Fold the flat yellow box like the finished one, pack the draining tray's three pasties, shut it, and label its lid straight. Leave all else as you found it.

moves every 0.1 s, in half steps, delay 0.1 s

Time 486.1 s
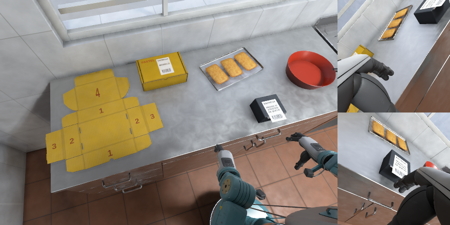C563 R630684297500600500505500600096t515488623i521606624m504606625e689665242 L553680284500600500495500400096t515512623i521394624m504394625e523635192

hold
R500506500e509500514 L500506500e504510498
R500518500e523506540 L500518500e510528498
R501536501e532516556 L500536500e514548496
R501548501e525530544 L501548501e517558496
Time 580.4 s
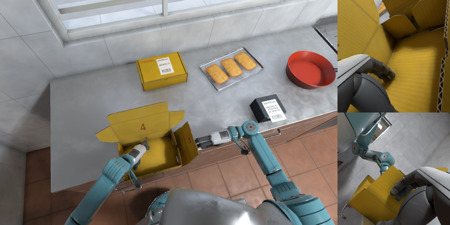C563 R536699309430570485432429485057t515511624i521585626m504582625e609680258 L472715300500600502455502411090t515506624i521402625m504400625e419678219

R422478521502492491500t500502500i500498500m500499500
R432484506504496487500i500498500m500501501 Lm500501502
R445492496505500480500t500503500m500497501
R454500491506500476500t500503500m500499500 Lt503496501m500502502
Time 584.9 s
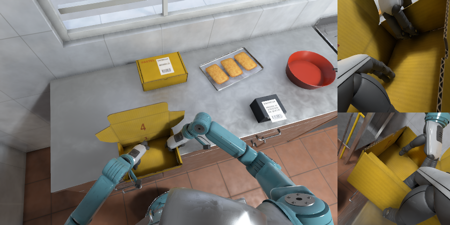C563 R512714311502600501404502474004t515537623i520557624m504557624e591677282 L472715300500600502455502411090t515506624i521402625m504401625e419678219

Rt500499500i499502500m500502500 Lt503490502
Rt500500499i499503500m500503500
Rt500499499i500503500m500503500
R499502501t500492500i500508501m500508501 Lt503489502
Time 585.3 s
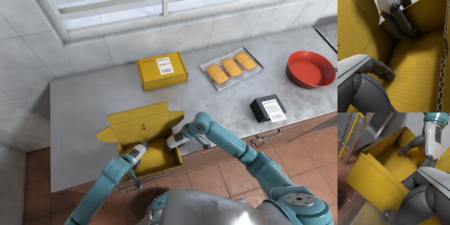C563 R511713311501600501403501474010t516534624i519559625m505560624e591677282 L472715300500600502455502411090t515506624i521402625m504401625e419678219

Rt499489500i501507500
Rt500492501i501506500
Rm499503501
R499484501t500500501i501502501
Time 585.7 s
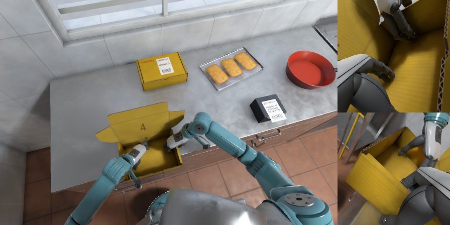C563 R511713311501600501403501474027t515525624i520567625m505567625e591677282 L472715300500600502455502411090t515506624i521402625m504401625e419678219

R499452501500502500500 Lm500510501
R500428500500506500500
R500422500500508500500
R509432502499514501500 Lt503489502
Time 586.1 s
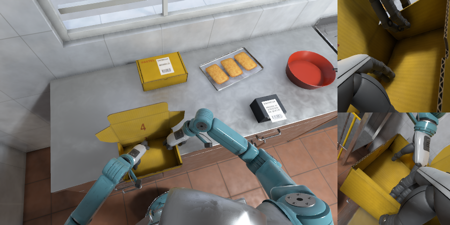C563 R511702311501600501403501477028t515525625i521568626m504568625e591675284 L472715300500600502455502411090t515506624i521402625m504401625e419678219

R524452506499524501500 Lt503488502
R529478504499524501500
R516502503499514501500 Lm501511502
R504518504
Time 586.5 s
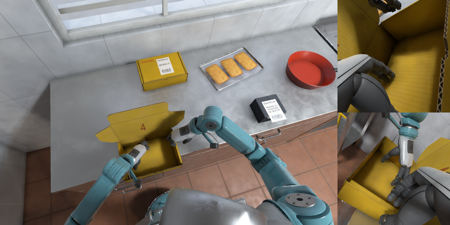C563 R516694311500600501400500491028t515525625i521568626m504568625e595674284 L472715300500600502455502411090t515506624i521402625m504401625e419678219

R500526503 Lt503488502
R503526503
R507532504
R510536504m500502502
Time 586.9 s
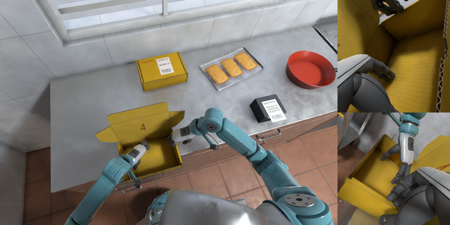C563 R515697311498600501400498491027t515525625i521568626m504567623e597675283 L472715299500600502455502411089t515505624i521402625m504400625e419678219

Lt502489502m501512501
R507518504t500504500i500499500m500501504 Lm501513501
R506492503497500494500m500501504
R519476512495496509500e511498499 Lt501493501m500507500
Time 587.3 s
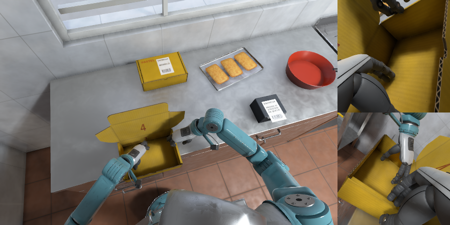C563 R516697311497600501400498491026t515527625i521569626m504567623e597675282 L472715300500600502455502411089t515505625i521402625m504400625e419678220

R541472526490490534500m500497501e543498477 Li500503500m500503500
R560476538488486554500t500504499i500495499m500499500e556498462 Lt500490502i500505501
R569478546489486563500t500500499i500497500m500498500e546500461 Lt500491501m500502501
R567480548489486563500t500499500m500498500 Lt501493501i500502500
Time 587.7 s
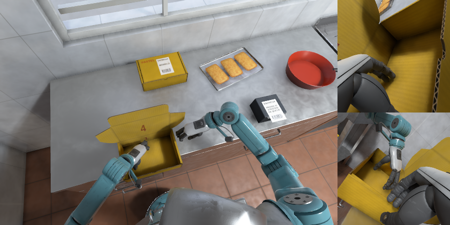C563 R524691316471595493406470485020t515531624i521566625m504566625e604674278 L472715300500600501455501411088t515505624i521404626m504400624e419678220

R562482551490486561500t500498500 Lt501495501i500501500
R546486563492490547500m500499500
R522490580494494530500 Lt501496501i500499500m500502501
R495494592498496514500 Lt501497501
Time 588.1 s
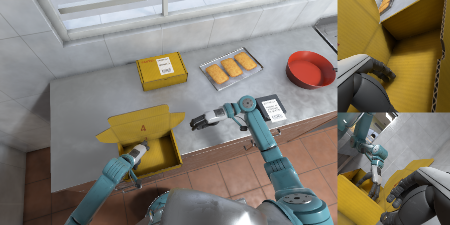C563 R535687328438577484425436481020t515529624i521565626m504564625e605674277 L472715299500600501455501411088t514505624i521404626m504400624e419678220

R474500598
R451504577 Lt501498500
R428506537 Lt501497500
R429506495
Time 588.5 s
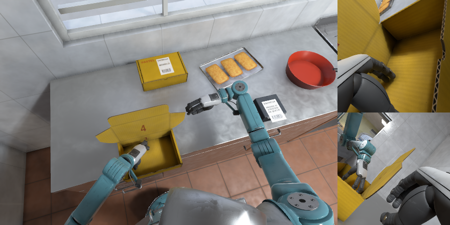C563 R528686344435574482429433480020t515529624i521565626m504564625e593668293 L472715300500600501455501411089t514506624i521404626m503400624e419678220

R454506461
R483506441500506500500
R501504431500514500500 Lt501497501
R503502425500522500500 Li500499500
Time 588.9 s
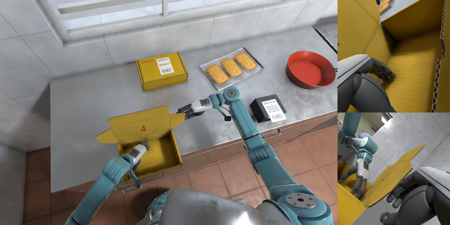C563 R520687336435574485428433482020t515529624i521565626m504564625e591672288 L472715299500600501455501411089t514506624i521404626m503400624e419678220

R496502424500528500500 Lt501498501
R478500429499532501500
R460498437499534501500i501502500
R445496450499536501500i501503501
